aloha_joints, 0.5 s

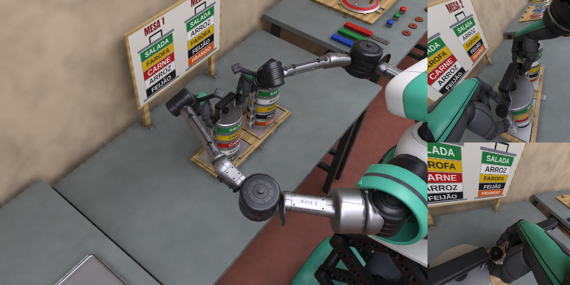R joints 100 8 -81 78 48 -99 118, 620 34 236, 25 23 -94, 66 -75 -1, 21, tips 15 21 124, 15 71 125, 7 43 68, -10 41 59, -22 41 54. L joints 98 39 -75 59 116 -77 -24, 623 177 240, -26 -23 -94, -66 75 0, 21, tips 15 -21 124, 15 -72 125, 7 -43 67, -10 -41 60, -22 -40 53. Torso joints 219. Base. Camera 36 869 1201, 41 -50 -76, -77 -64 0
[1.705, 0.683, -1.315, 1.021, 2.018, -1.341, -0.413, 0.22, 0.015, -0.021, 0.124, 0.015, -0.072, 0.125, 0.007, -0.043, 0.067, -0.010, -0.041, 0.060, -0.022, -0.040, 0.053, 1.743, 0.146, -1.418, 1.353, 0.829, -1.720, 2.055, 0.22, 0.015, 0.021, 0.124, 0.015, 0.071, 0.125, 0.007, 0.043, 0.068, -0.010, 0.041, 0.059, -0.022, 0.041, 0.054, 0.219, 0.000, 0.000, 0.000]

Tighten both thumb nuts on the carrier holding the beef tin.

[1.701, 0.771, -1.333, 1.180, 1.954, -1.224, -0.210, 0.21, 0.015, -0.022, 0.124, 0.015, -0.071, 0.126, 0.007, -0.043, 0.074, -0.010, -0.040, 0.065, -0.021, -0.040, 0.058, 1.731, 0.220, -1.404, 1.430, 0.841, -1.623, 1.924, 0.22, 0.015, 0.022, 0.125, 0.015, 0.071, 0.125, 0.006, 0.043, 0.073, -0.010, 0.040, 0.065, -0.022, 0.040, 0.058, 0.219, 0.000, 0.000, 0.001]
